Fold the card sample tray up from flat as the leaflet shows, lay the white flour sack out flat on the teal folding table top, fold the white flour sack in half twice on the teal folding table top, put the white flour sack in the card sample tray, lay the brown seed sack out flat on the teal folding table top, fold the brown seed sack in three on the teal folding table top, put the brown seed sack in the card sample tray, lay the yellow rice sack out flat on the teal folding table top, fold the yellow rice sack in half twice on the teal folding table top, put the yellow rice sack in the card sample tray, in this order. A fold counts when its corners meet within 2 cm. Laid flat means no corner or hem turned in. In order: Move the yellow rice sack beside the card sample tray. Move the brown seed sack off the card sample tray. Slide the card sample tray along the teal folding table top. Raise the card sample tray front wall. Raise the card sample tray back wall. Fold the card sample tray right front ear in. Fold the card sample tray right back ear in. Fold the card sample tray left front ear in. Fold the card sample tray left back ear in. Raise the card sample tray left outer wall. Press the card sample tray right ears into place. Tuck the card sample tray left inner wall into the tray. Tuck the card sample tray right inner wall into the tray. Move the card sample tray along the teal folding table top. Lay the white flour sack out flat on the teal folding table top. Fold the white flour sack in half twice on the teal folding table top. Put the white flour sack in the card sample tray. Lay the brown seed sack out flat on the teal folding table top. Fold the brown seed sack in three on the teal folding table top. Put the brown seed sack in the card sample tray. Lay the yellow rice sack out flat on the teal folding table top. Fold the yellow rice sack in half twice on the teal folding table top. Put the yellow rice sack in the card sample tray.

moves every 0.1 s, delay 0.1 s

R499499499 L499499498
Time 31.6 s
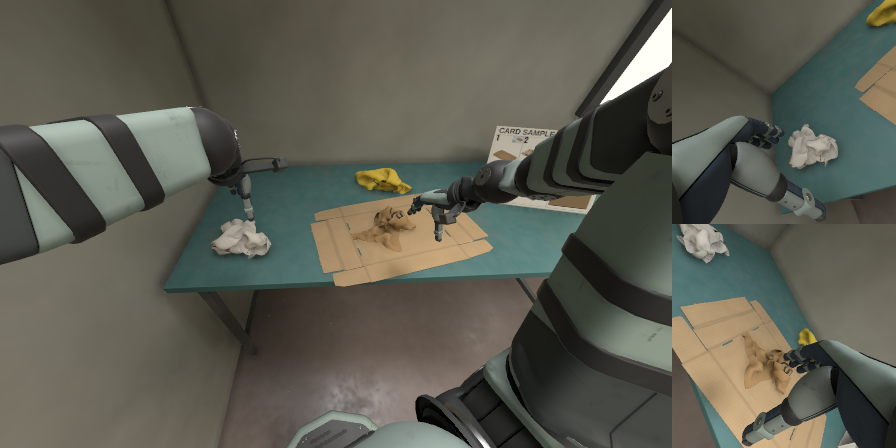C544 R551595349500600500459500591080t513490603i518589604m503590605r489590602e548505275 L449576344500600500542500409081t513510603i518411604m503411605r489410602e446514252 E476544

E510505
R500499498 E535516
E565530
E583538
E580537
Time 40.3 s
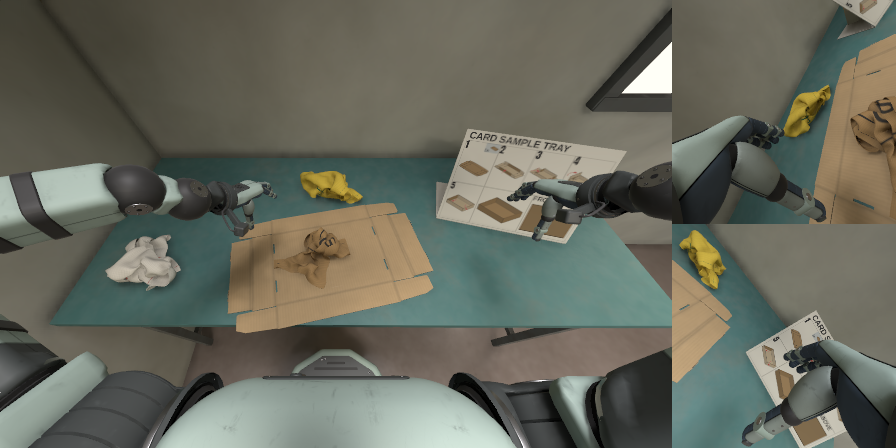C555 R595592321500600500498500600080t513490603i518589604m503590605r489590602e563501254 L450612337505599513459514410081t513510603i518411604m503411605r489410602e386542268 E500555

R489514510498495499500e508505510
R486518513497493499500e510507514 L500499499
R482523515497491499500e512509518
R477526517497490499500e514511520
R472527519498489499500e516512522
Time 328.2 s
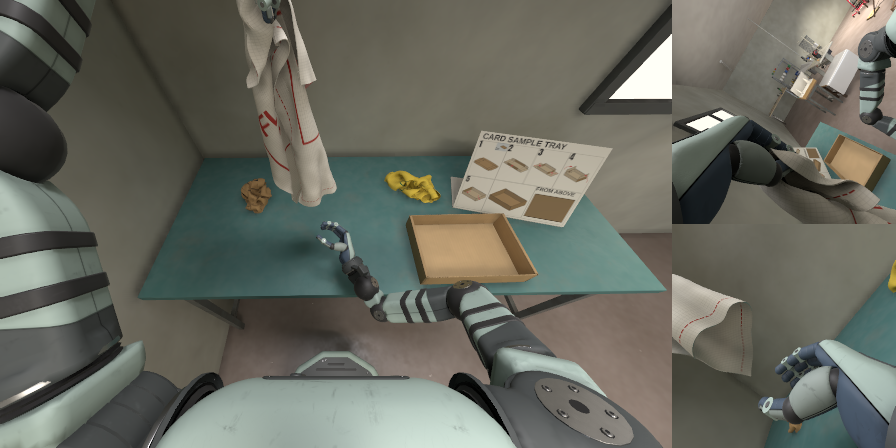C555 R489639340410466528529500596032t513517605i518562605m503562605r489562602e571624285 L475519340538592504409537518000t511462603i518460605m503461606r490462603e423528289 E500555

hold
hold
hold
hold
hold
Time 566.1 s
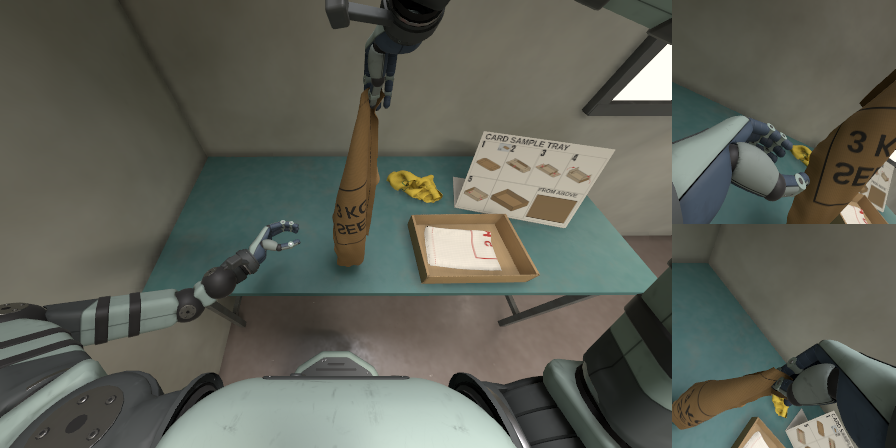C555 R512545341497600496486504599000t513542602i519543606m503541606r489538602e559505267 L470623326598509519519500402034t513483604i518437605m503436605r490436602e379590260 E500555

R501498497508479493500 L498492497501500499500
R501498497508479494500 L497492498
R500498497508480494500 L497492498m500499500
R500498496508480493500 L497492498
R501499496508479493500 L497492498500500499500
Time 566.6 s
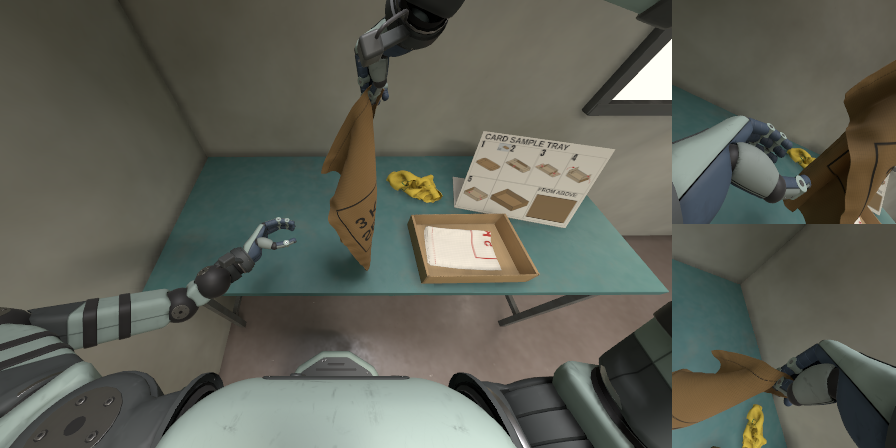C555 R512544341509599513449493586000t512543601i519542605m503541607r489538602e567505264 L468619326598507519519500402036t513485604i518437605m503437605r490436602e377588258 E500555

R501499496508479493500i495473484 L497492498
R501498497508479493500 L498492498
R501498497508479494500 L498492497501501499500
R501498496508480494500e515506502 L497492497
R501499496508480493500 L497492498500500499500
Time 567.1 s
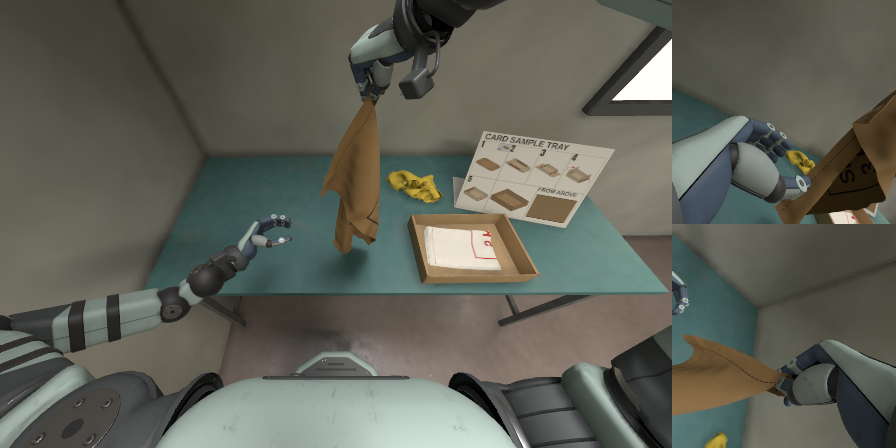C555 R512543341512594533419490558000t512544601i519541605m502542607r489538602e574506262 L466615325598505518518500402036t513485604i518437605m503436605r490436602e376585255 E500555

R501499496508479493500m503483489 L498492498
R501499496508479493500t507531476 L497492498
R502499497508479493500 L497492498
R502499497508479493500 L497492497501500499500
R502499497507481494500 L497492497
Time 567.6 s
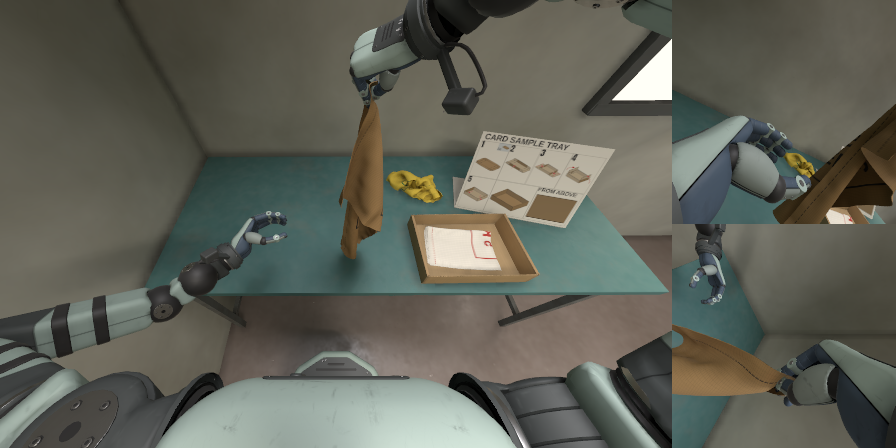C555 R512542340508585551402496521000t512544601i519541605m502542607r489538602e581509262 L464611324598504519519500402036t513485604i518437605m503436605r490436602e374583252 E500555

R501499498505489496500
R501499498502496499500
hold
hold
hold
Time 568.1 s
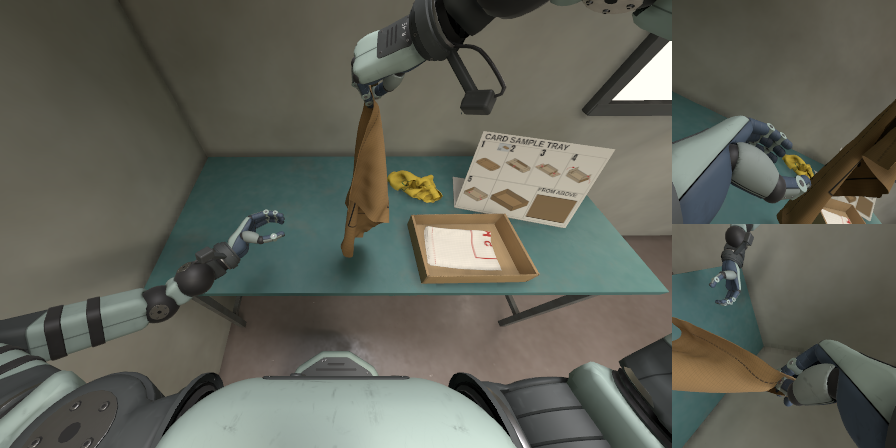C555 R512542340504582557400500507000t512545601i519541605m502542607r489538602e583510262 L464610324598504519519500402036t513485604i518437605m503436605r490436602e374582251 E500555

hold
L502500499
L502500500
L502500500
hold
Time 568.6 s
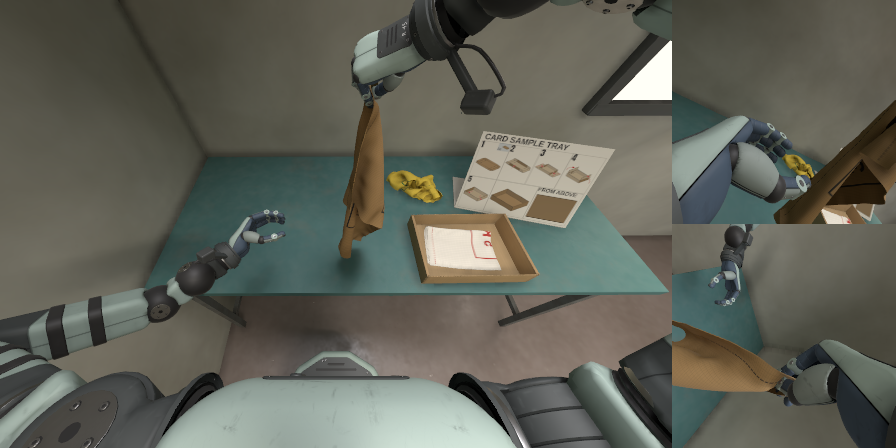C555 R512542340504582557400500507000t512545601i519541605m502542607r489538602e583510262 L464610324598504519519500402036t513485604i518437605m503436605r490436602e374582251 E500555

hold
hold
hold
hold
hold
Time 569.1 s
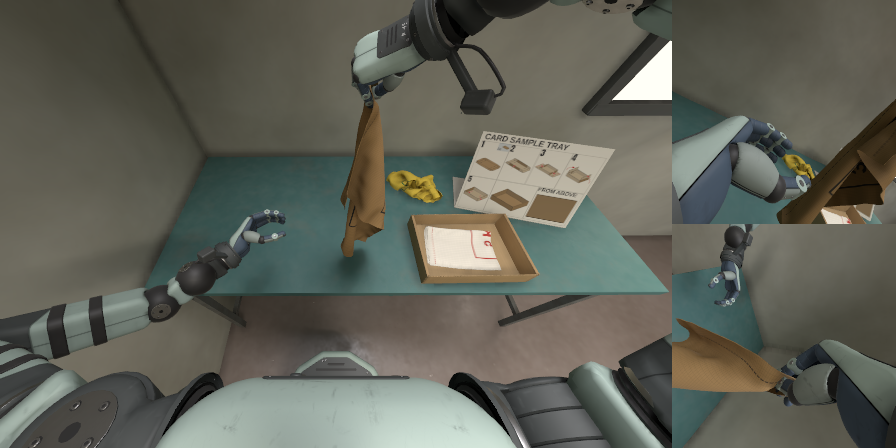C555 R512542340504582557400500507000t512545601i519541605m502542607r489538602e583510262 L464610324598504519519500402036t513485604i518437605m503436605r490436602e374582251 E500555

hold
hold
hold
hold
hold
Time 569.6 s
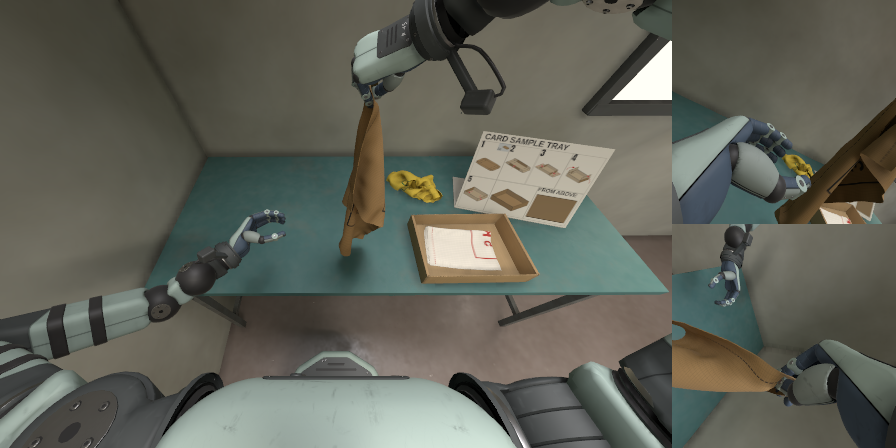C555 R512542340504582557400500507000t512545601i519541605m502542607r489538602e583510262 L464610324598504519519500402036t513485604i518437605m503436605r490436602e374582251 E500555

hold
hold
hold
hold
hold
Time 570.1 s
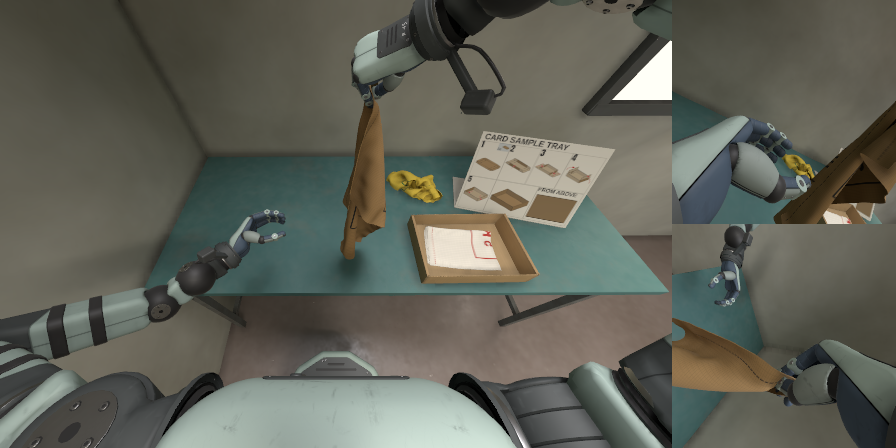C555 R512542340504582557400500507000t512545601i519541605m502542607r489538602e583510262 L464610324598504519519500402036t513485604i518437605m503436605r490436602e374582251 E500555

hold
hold
hold
hold
hold
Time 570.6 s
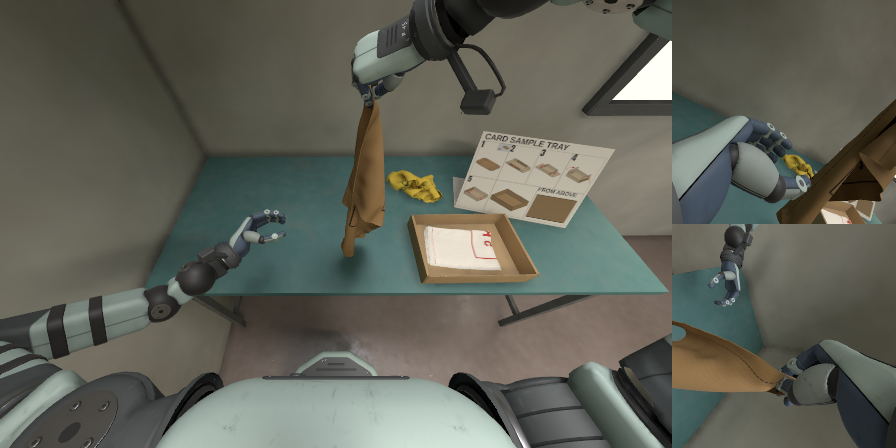C555 R512542340504582557400500507000t512545601i519541605m502542607r489538602e583510262 L464610324598504519519500402036t513485604i518437605m503436605r490436602e374582251 E500555

hold
hold
hold
hold
hold
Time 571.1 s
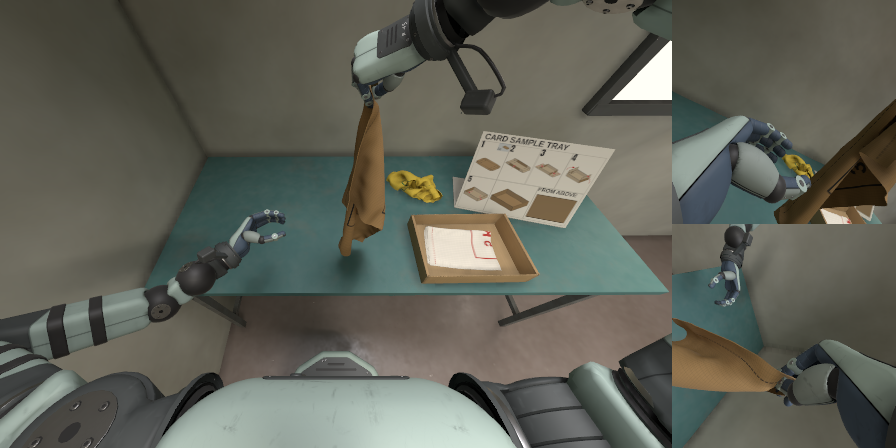C555 R512542340504582557400500507000t512545601i519541605m502542607r489538602e583510262 L464610324598504519519500402036t513485604i518437605m503436605r490436602e374582251 E500555

hold
hold
hold
hold
hold
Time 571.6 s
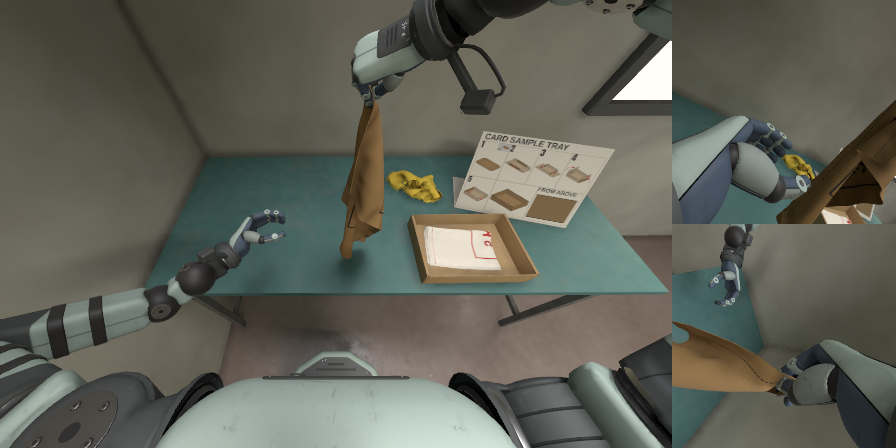C555 R512542340504582557400500507000t512545601i519541605m502542607r489538602e583510262 L464610324598504519519500402036t513485604i518437605m503436605r490436602e374582251 E500555

hold
hold
hold
hold
hold
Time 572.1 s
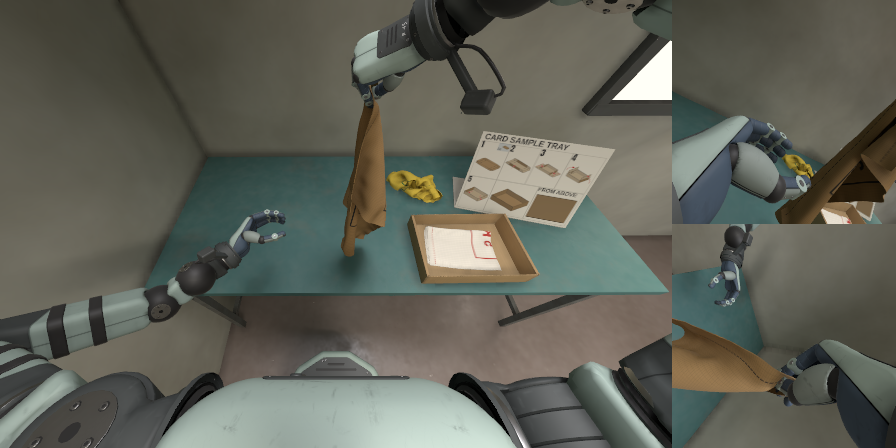C555 R512542340504582557400500507000t512545601i519541605m502542607r489538602e583510262 L464610324598504519519500402036t513485604i518437605m503436605r490436602e374582251 E500555

hold
hold
hold
hold
hold
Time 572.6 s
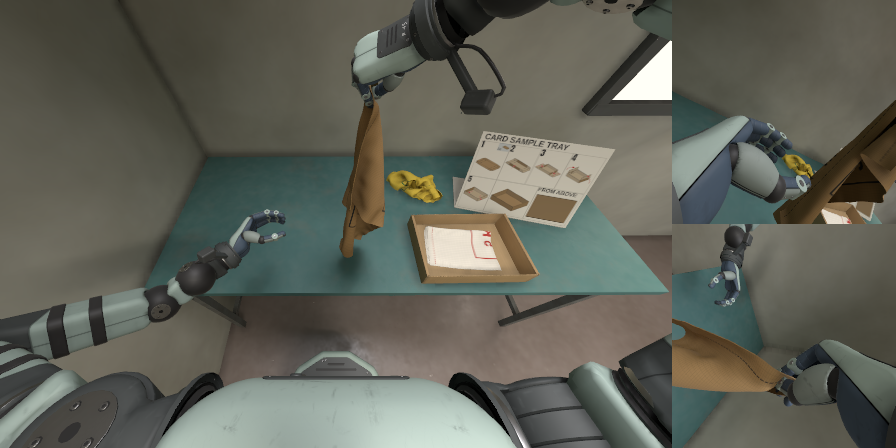C555 R512542340504582557400500507000t512545601i519541605m502542607r489538602e583510262 L464610324598504519519500402036t513485604i518437605m503436605r490436602e374582251 E500555

hold
hold
hold
hold
hold
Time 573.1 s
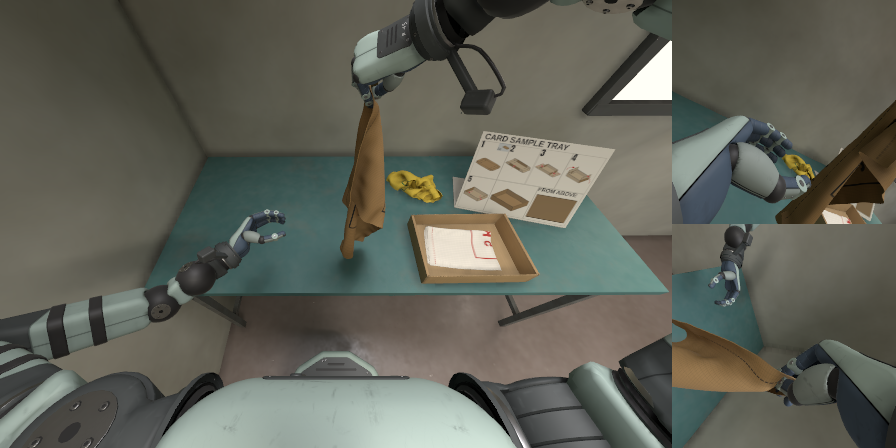C555 R512542340504582557400500507000t512545601i519541605m502542607r489538602e583510262 L464610324598504519519500402036t513485604i518437605m503436605r490436602e374582251 E500555

hold
hold
hold
hold
hold
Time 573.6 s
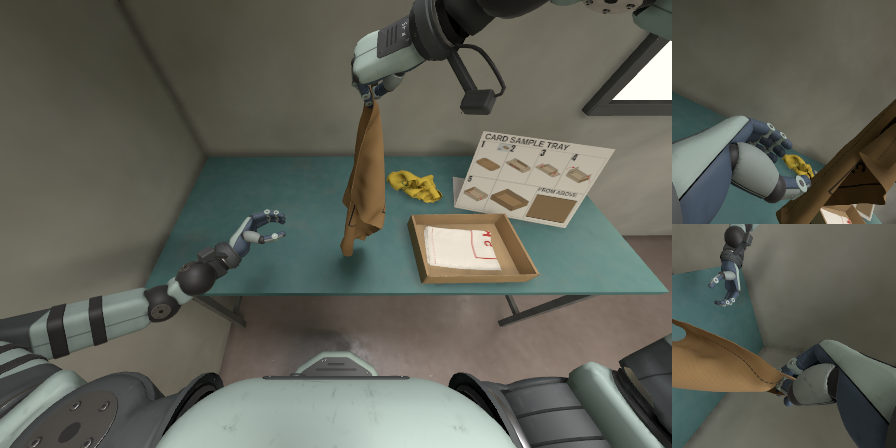C555 R512542340504582557400500507000t512545601i519541605m502542607r489538602e583510262 L464610324598504519519500402036t513485604i518437605m503436605r490436602e374582251 E500555

hold
hold
hold
hold
hold
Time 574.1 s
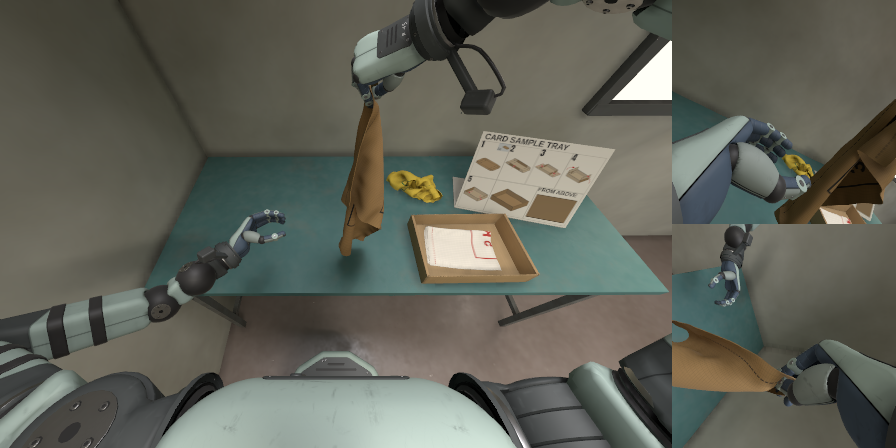C555 R512542340504582557400500507000t512545601i519541605m502542607r489538602e583510262 L464610324598504519519500402036t513485604i518437605m503436605r490436602e374582251 E500555

hold
hold
hold
hold
hold
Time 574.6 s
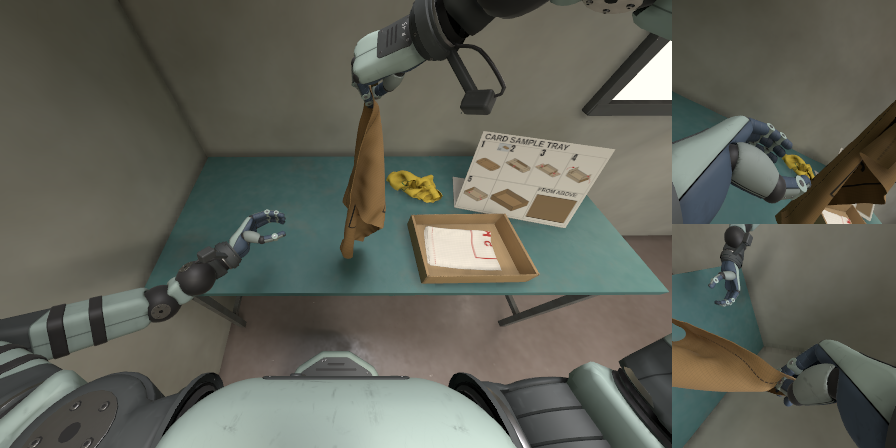C555 R512542340504582557400500507000t512545601i519541605m502542607r489538602e583510262 L464610324598504519519500402036t513485604i518437605m503436605r490436602e374582251 E500555

hold
hold
hold
hold
hold
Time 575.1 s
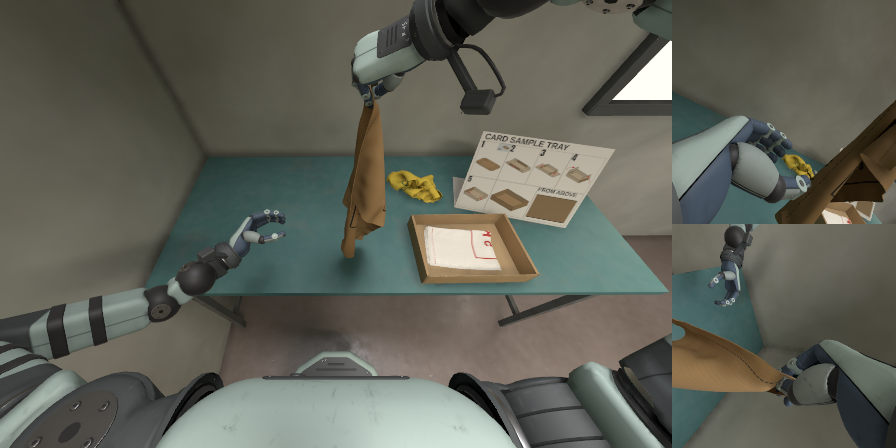C555 R512542340504582557400500507000t512545601i519541605m502542607r489538602e583510262 L464610324598504519519500402036t513485604i518437605m503436605r490436602e374582251 E500555

hold
hold
hold
hold
hold
hold
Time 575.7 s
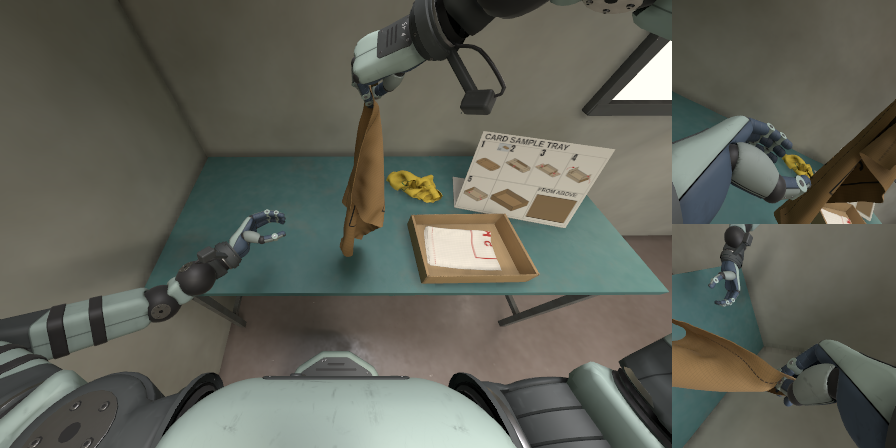C555 R512542340504582557400500507000t512545601i519541605m502542607r489538602e583510262 L464610324598504519519500402036t513485604i518437605m503436605r490436602e374582251 E500555

hold
hold
hold
hold
hold
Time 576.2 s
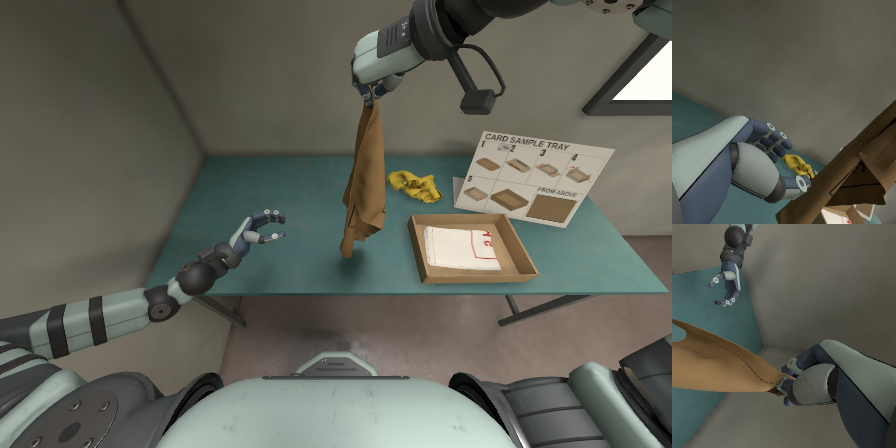C555 R512542340504582557400500507000t512545601i519541605m502542607r489538602e583510262 L464610324598504519519500402036t513485604i518437605m503436605r490436602e374582251 E500555

hold
hold
hold
hold
hold
hold
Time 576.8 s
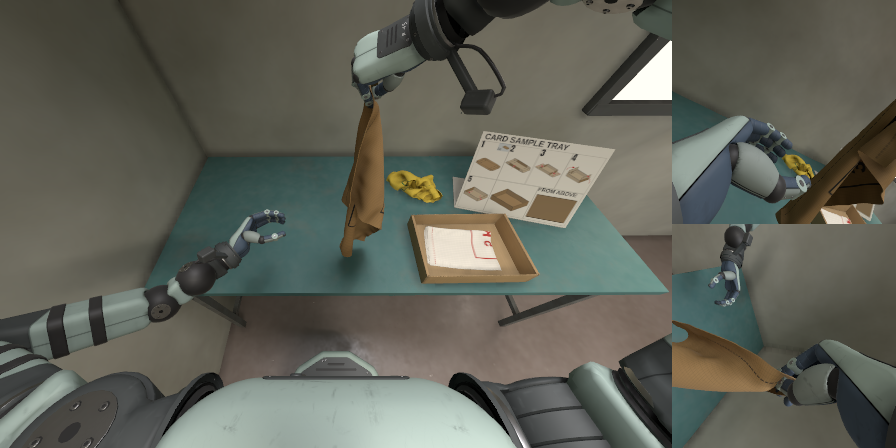C555 R512542340504582557400500507000t512545601i519541605m502542607r489538602e583510262 L464610324598504519519500402036t513485604i518437605m503436605r490436602e374582251 E500555

hold
hold
hold
hold
hold
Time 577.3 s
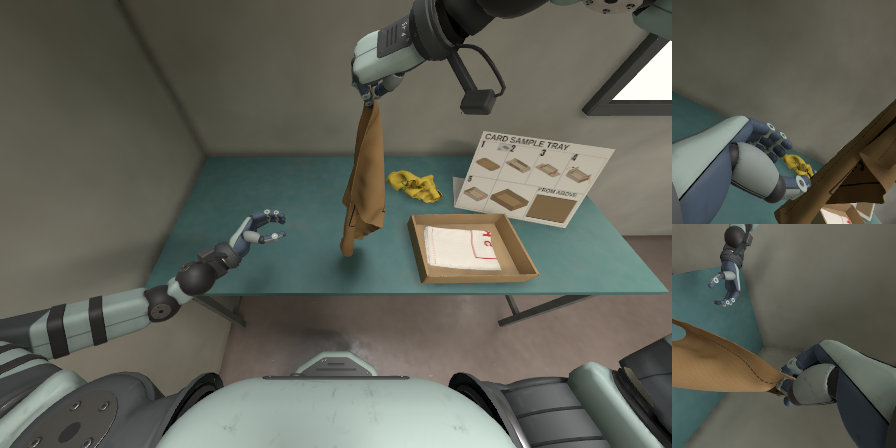C555 R512542340504582557400500507000t512545601i519541605m502542607r489538602e583510262 L464610324598504519519500402036t513485604i518437605m503436605r490436602e374582251 E500555

hold
hold
hold
hold
hold
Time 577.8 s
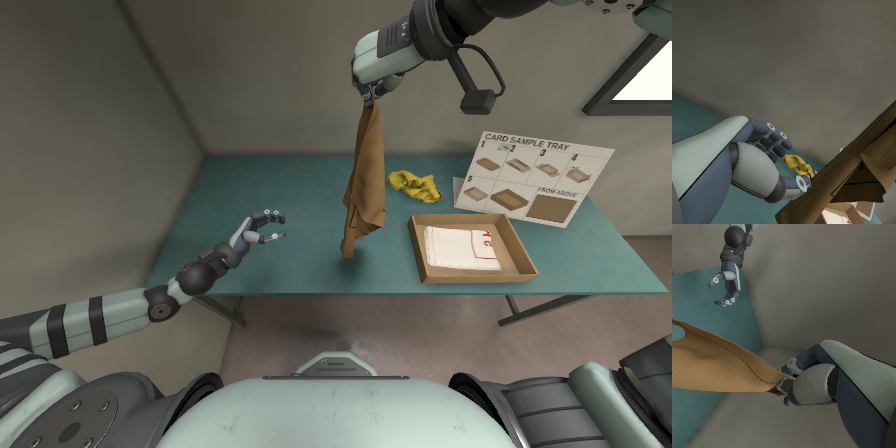C555 R512542340504582557400500507000t512545601i519541605m502542607r489538602e583510262 L464610324598504519519500402036t513485604i518437605m503436605r490436602e374582251 E500555

hold
R501499499499508501500 L504497502500498500500t500498500i500502500m500502500r500502500
R500499500498517503500 L508495505500497500500t500494500i500503500
R499499501497520504500e490497503 L509495507501497501500t500499500i500501500
R500499501497520504500 L509495507501496501500t500495500i500502500m500502500
R501499501497521503500e487496505 L509495508500496501500t500501500i500499500m500501500
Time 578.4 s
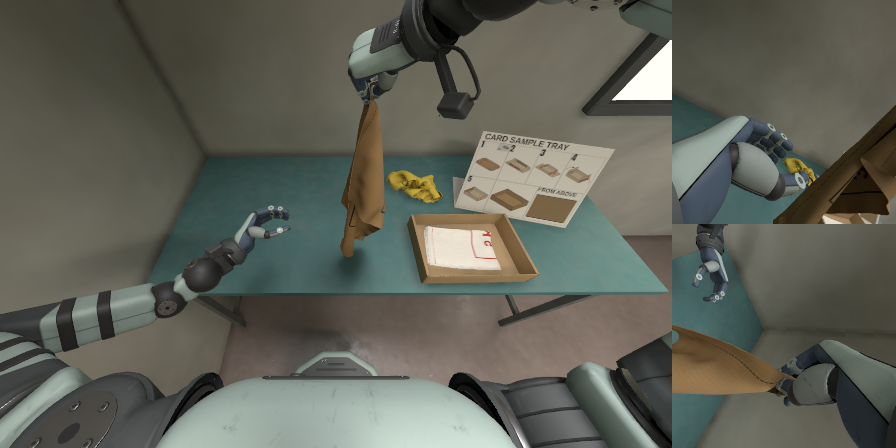C555 R512542341513585551405496531000t512545601i519541605m502542607r489538602e580509262 L467608327597504523523501403031t513482604i518439605m503438605r490438602e375583255 E500555

R500498500498521503500e485497507 L510494507500496501500
R500498500498521504500 L510495506501496501500i500499500
R500499500497521504500 L510495506501497500500
R501498501497520504500 L509495507501497500500
R501499501497520504500 L509495507501496501500
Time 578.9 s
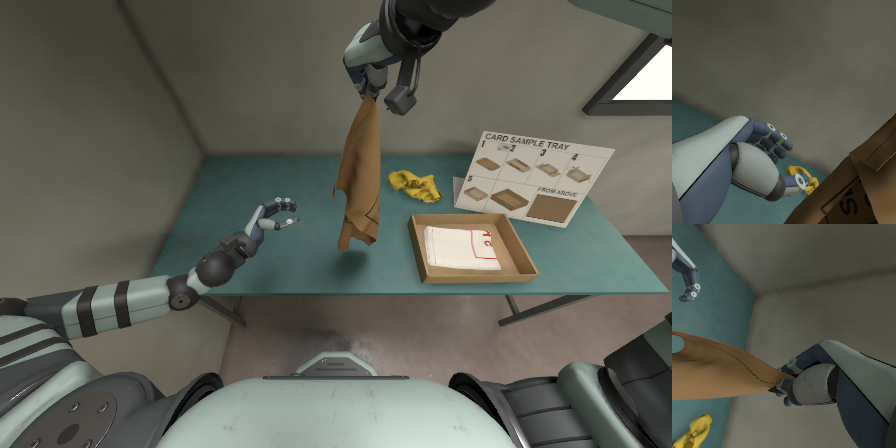C555 R512542341525589538424493565000t512545601i519542605m502542607r489538602e571506263 L472606332595505529529502404032t513483604i518438605m503439605r490438602e378586261 E500555

R501499501497521504500 L510495507500496501500e507508511
R501499501497521504500 L510494507500496501500
R501499501498520504500 L510495507501496501500
R501499501498520503500 L510495506501496501500
R502499501497521503500 L510495506501496500500
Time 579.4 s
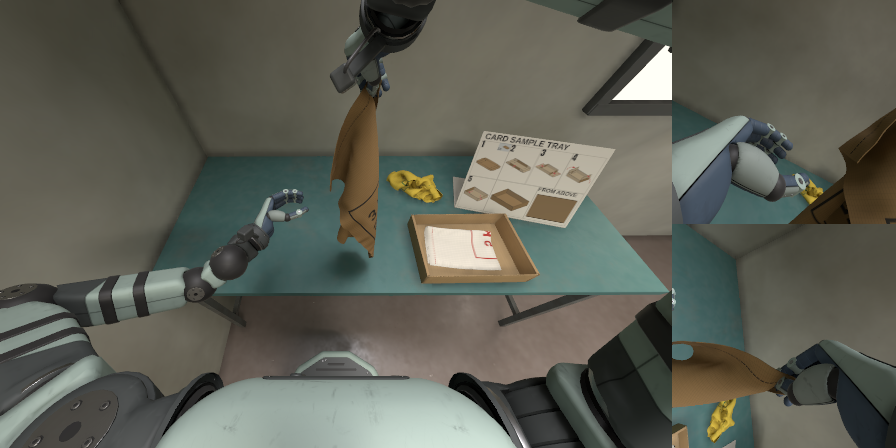C555 R512542342530593522455493589000t512545601i519542605m502542607r489538602e558503263 L476603337593506537536504407032t513483604i518438605m503439605r490438602e381589268 E500555

R502499501497521504500 L510495507501497500500
R502499501497520504500 L510495507500497501500
R502499501497520504500e468504503 L510495507500496501500
R502500501497521504500e464505500 L510495507501496501500
R503499500497520503500e464507499 L509496506501496501500
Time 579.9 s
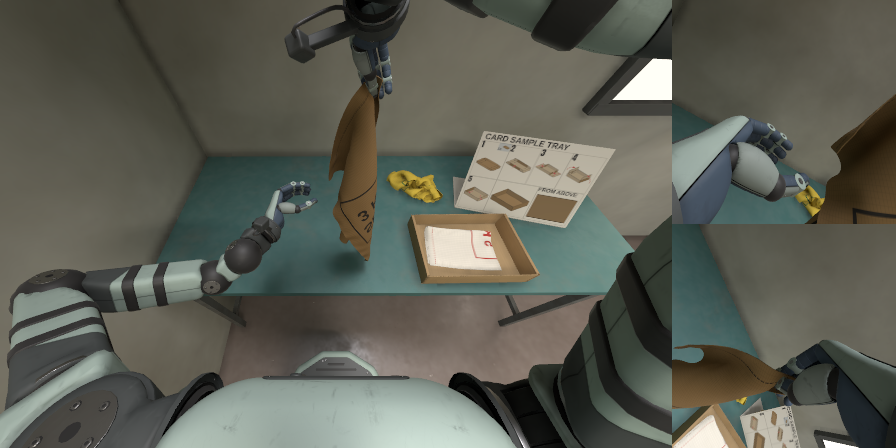C555 R512542342528596504492498600000t512545601i519542605m502542607r489538602e542504264 L481601342590507543542505410032t513483604i518438605m503439605r490438602e386591275 E500555

R502498499499512502500 L506497503
hold
R503499498500501500500
hold
R501500499
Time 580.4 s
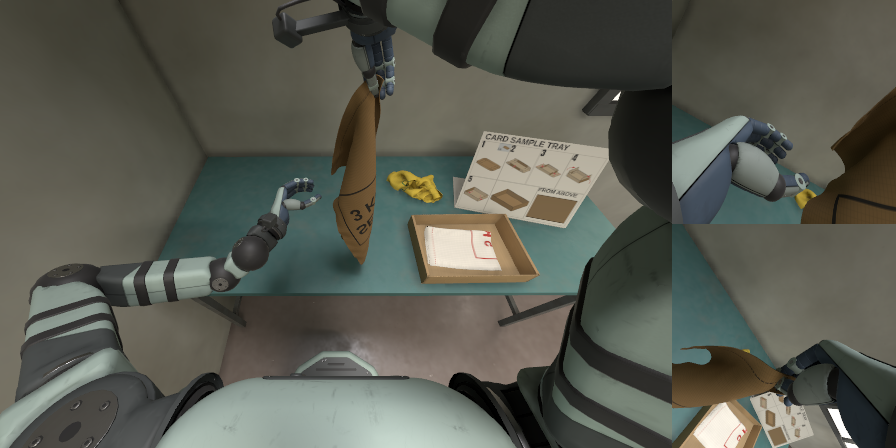C555 R512542342526597498508500600000t512544601i519542605m502542607r489538602e533506263 L483600343589507545545506411032t513483604i518438605m503439605r490438602e389593278 E500555

hold
hold
hold
hold
hold
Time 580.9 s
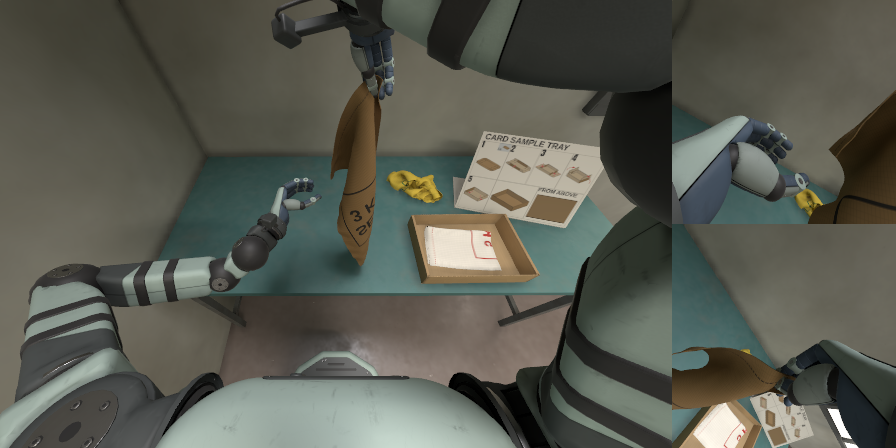C555 R512542343526596498507500600000t512544601i519542605m502542607r489538602e533506264 L483600343589507545545506411032t513483604i518438605m503439605r490438602e389593278 E500555

hold
hold
hold
hold
hold
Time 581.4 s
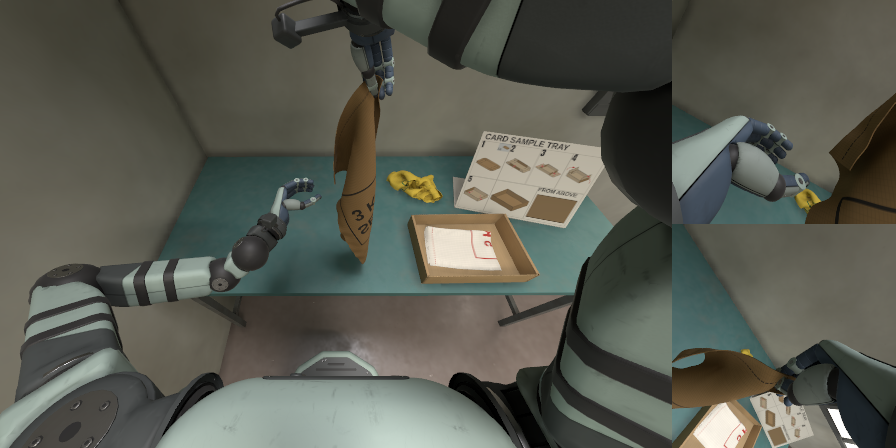C555 R512542343526596498507500600000t512544601i519542605m502542607r489538602e533506264 L483600343589507545545506411032t513483604i518438605m503439605r490438602e389593278 E500555

hold
hold
hold
hold
hold
